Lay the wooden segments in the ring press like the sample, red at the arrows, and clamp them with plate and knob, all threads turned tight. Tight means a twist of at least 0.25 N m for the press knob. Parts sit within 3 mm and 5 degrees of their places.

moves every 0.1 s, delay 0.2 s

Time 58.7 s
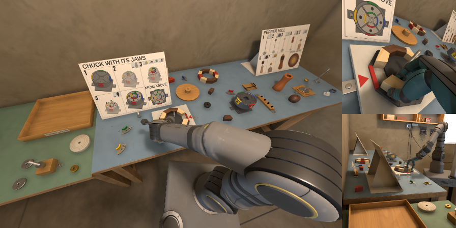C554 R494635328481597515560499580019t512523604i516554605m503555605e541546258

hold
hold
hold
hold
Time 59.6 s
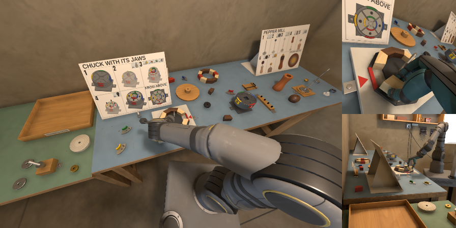C554 R494632328482597517560497580019t512522604i515554605m503554605e541546258

R499505500
R499504499
R500503499497499503500
R501504501493499505500
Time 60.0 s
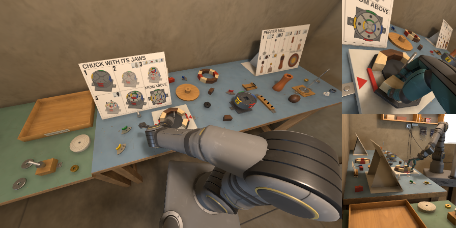C554 R494634328486596525560488579019t512522604i515554605m503554605e539546259

R502505503491500507500
R503506503492500506500
hold
hold
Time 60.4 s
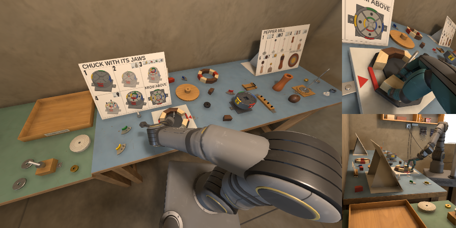C554 R494635328481596519560496580019t512523604i515554605m503555605e540546259

hold
R501500501499500501500
hold
hold
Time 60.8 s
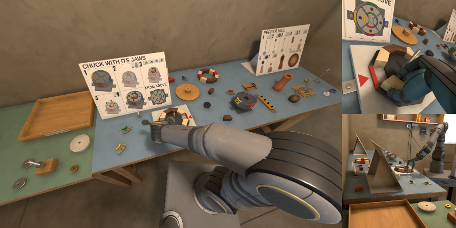C554 R494636329479596516560500580019t512523604i515554605m503554605e541546258

hold
Rt500520494i501485495m501492497
Rt500507499i501495499m500497499
Rt500499500i500501500m500501500
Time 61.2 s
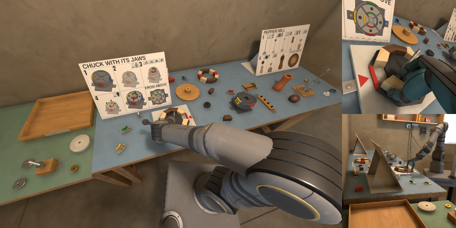C554 R495636329478596516560500580019t512522604i515554605m503554605e541546259

Ri499502500
Rt500499500i499502500m500502500
Rt500498500i499502500m500502500
Rt500495500i500505500m500506500
Rt501490500i501511500m500511500
Ri502510500
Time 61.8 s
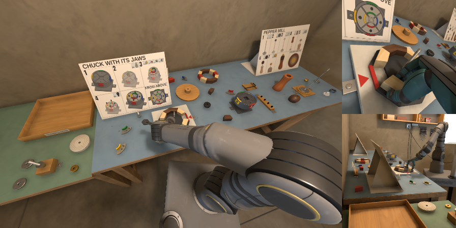C554 R494636329478596516560501580025t512519605i515557605m503557605e541546259

Rt501495500
Ri502502500m501503500
Ri501501500
R501498500
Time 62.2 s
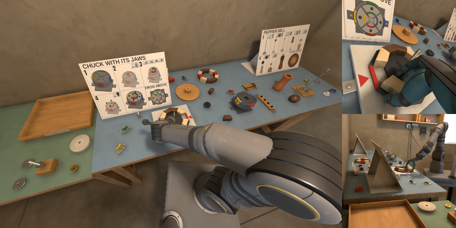C554 R495636329478596516560501580044t513511605i517568605m503568605e541546259

R501487500
R501473500
R503453501500499499500
R510441503499497499500
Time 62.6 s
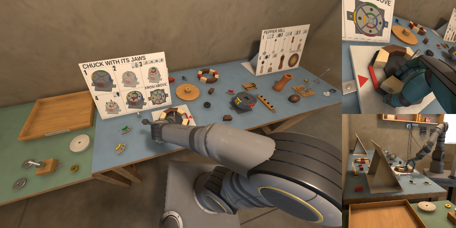C554 R495633329478596516560500580045t513511605i517568605m504568605e543546257

R531447507498493498500e538507473
R554461513497489496500e543511470
R573479516497485495500e544515469
R582490518497483494500e541517471
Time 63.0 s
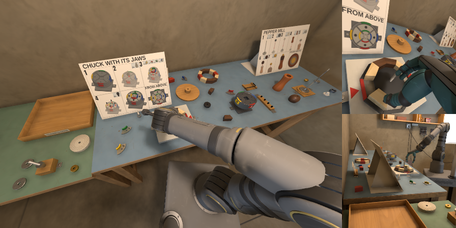C554 R502617330479597513555500583045t513511605i517568605m504568605e553547249

R586497519497482493500e537518474
R587500519497481493500e533518480
R587501519497480492500e531518486
R587501519498480492500e531518492
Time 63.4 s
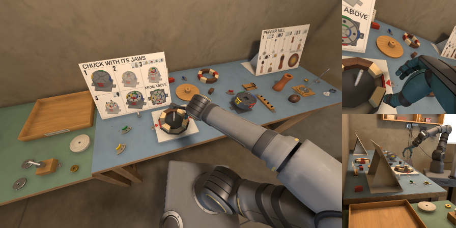C554 R527614336483598506539501592045t513511605i517568605m504568605e565553241

R587502519499480491500e531518498
R587506519499480491500e533519503
R582516518499482491500e532519508
R575528516499483492500
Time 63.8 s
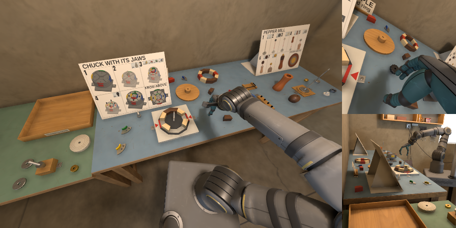C554 R554614341490600502518500598045t513511605i517568605m504568605e575558239

R561537513500486493500
R547541510500489494500
R533537508500492496500
R522531506500495497500
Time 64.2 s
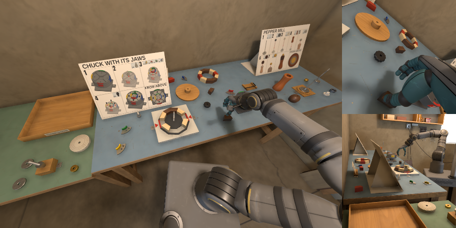C554 R575624345497600500502500600045t513511605i517568605m504568605e584564242

R513520504500497498500
hold
hold
hold
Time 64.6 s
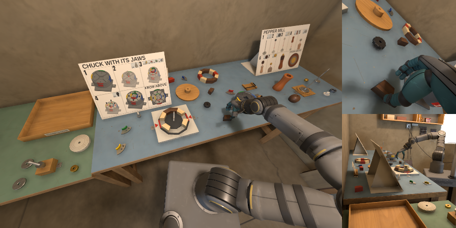C554 R581632347499600500497500600045t513511605i517568605m504568605e587566245

hold
R499506500t500503500i500497500m500497500
R499512500t500505500i500495500m500495500
R499517500500499500500t500505500m500495500
R499518500t500505500i500495500m500495500
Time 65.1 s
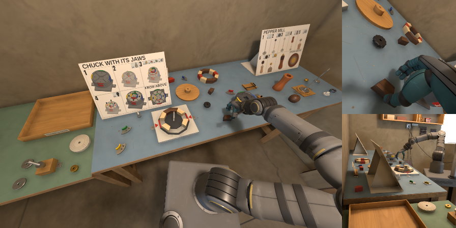C554 R581633346500600500497500600043t513512605i517567605m504567605e587566245

R500516500t500504500i500495500m500495500
R500514500t500504500i500495500m500495500
Rt500504500i500495500m500495500
Rt500505500i500495500m500495500
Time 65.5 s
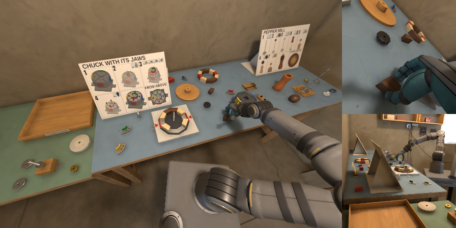C554 R581638346500600500496500600031t513517605i517561605m504561605e587566247

Rt500505500i500495500m500495500
R499499500t500505500i500495500m500495500
R496489499t500505499i500497499m500498499e500501495
R490476498t501516495i500491497m500496498e497499490
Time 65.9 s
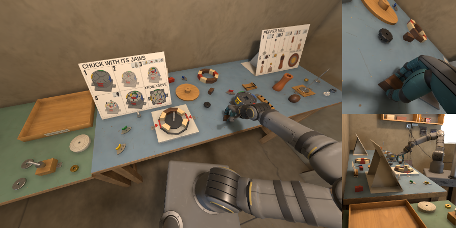C554 R581640346500600500496500600022t513521605i517556606m504556606e587566247

R477462494t502526490i500485494m500493496e491496484
R463452490t502527489i499483494m500491496e485492481
R448448485i499482493m500490496e481490479
R437449482e481490481
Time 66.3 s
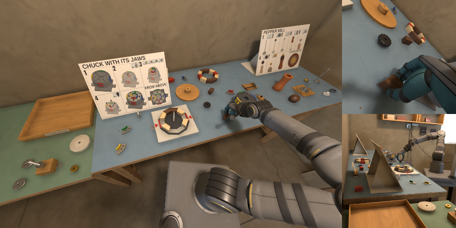C554 R575630345500600500496500600019t513523604i518555605m504555605e585565243

R429456479e482491485
R423465478e483491490
R418477476e484489496
R416487475e483487502
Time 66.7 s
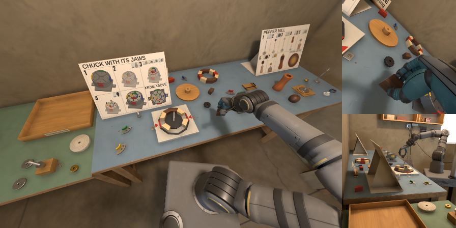C554 R558617340500600500496500600019t513523604i518555605m503555605e579562238

R417494476e482485508
R420499476e480484512
R427501479e480484515
R437502481e480485515
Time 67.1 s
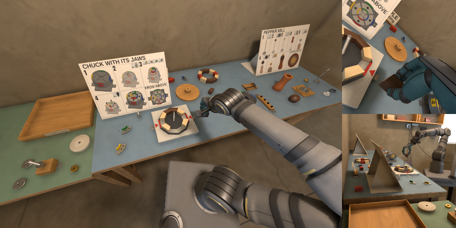C554 R532612333501600500496500600019t513523604i518555605m503555605e573557239

R450503485e483487514
R462504489e486490511
R477504494
hold
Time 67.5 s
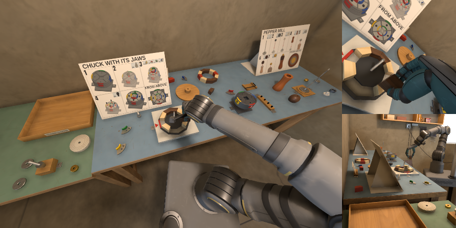C554 R513613327501600500496500600019t513523604i518555605m503555605e568553244

R496501499
hold
hold
hold
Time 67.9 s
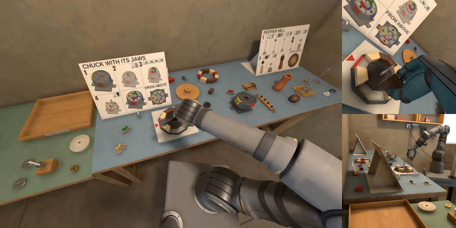C554 R509614326500600500496500600019t513523604i518555605m503555605e566552245

hold
B503494505
B508484513
B513473522
B519463531
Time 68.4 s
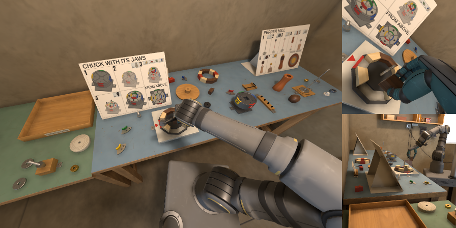C554 R509614326500600500496500600019t513523604i518555605m503555605e569552246

B524454539
B527447544
B529443548
B531441550
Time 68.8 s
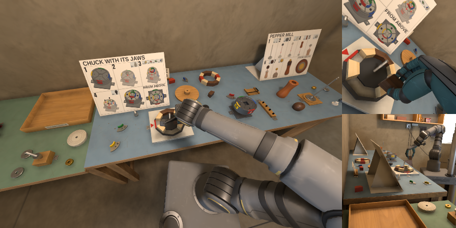C554 R509614326500600500496500600019t513523604i518555605m503555605e570552246

B532441550
B530444548
B527448544
B523455538
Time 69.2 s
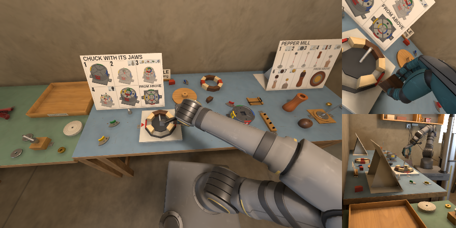C554 R508614326500600500496500600019t513523604i518555605m503555605e569552246

B519464531
B513474522
B507485513
hold
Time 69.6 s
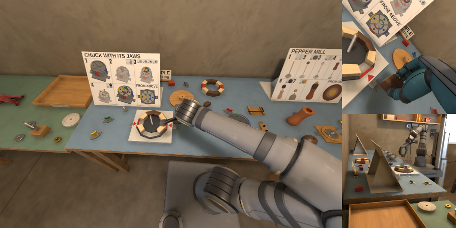C554 R508614326500600500496500600019t513523604i518555605m503555605e567552245

hold
hold
hold
hold
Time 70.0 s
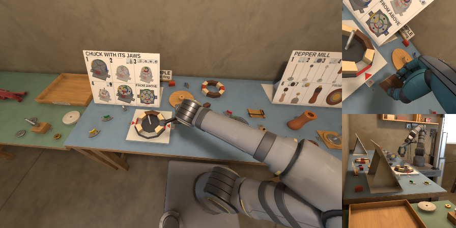C554 R509614326500600500496500600019t513523604i518555605m503555605e567552245

hold
R490502498501499500500
R479504494502497500500
R463506489503495500500
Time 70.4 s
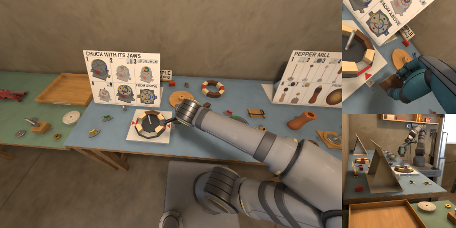C554 R508614326500600500496500600019t513523604i518555605m503555605e566552245

R451509486505492500500
R444512483506491501500
R442516483507490502500
R448520484506490502500
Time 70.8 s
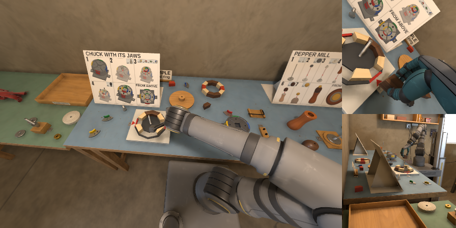C554 R495616322500600505489495599019t513523604i518555605m503555605e560549248

R457523487505492502500
R469524490503494501500
R480521493502496501500
R489515497501497501500
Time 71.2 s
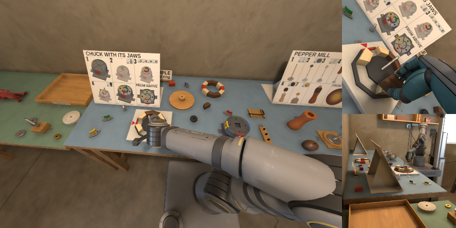C554 R480623318498599511480489597019t513523604i518555605m503555605e551547252

hold
R499503500
hold
hold
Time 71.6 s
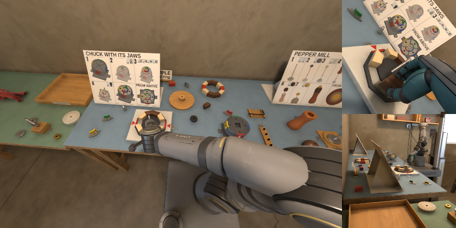C554 R477627317497599512478488597019t513523604i518555605m503555605e548546254

hold
R501506503498499502500
R500513506496498503500
R500517510
R499518511
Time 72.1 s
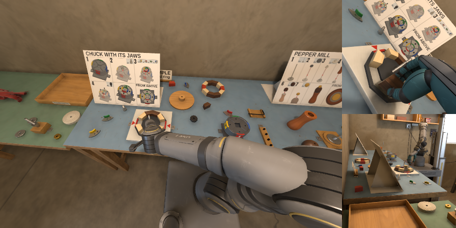C554 R477628317496599510477489597019t513523604i518555605m503555605e547546254

R499514510
R500511506
R501507501
R502504498
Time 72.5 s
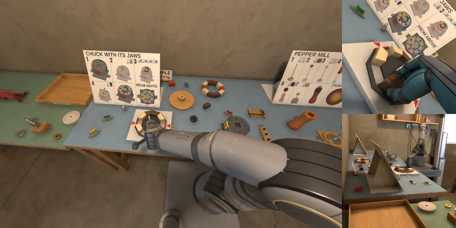C554 R476633320495600508477491597019t513523604i518555605m503555605e543546257

R501503499496500499500
R500503502492499498500
R500505503490499498500
R500505504490499498500
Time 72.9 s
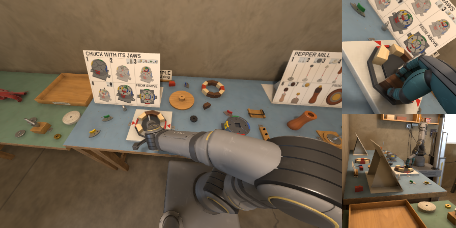C554 R476635320495600505476494597019t513524604i518555605m503555605e542546257

hold
hold
hold
hold
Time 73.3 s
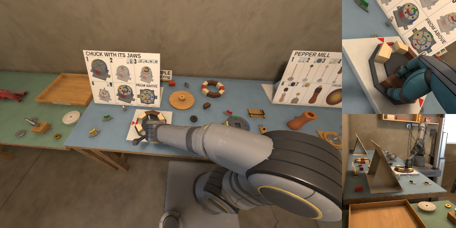C554 R476636320497600497476502597019t513523604i518555605m503555605e541546259

hold
Rt502519494i499486495m500492497
Rt501507499i500495499m500497500
Rt500499500i500501500m500501500
Rt500499500m500502500
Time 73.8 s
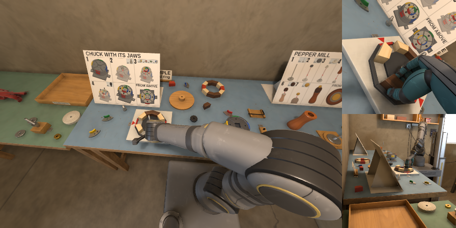C554 R476636320497600497476502597020t513522604i517555605m503555605e541546259

Rt500499500i500502500m500502500
Rt500499500i500502500m500503500
Rt500495500i500506500m500505500
Rt500490500i500511500m500511500
Rm500509500
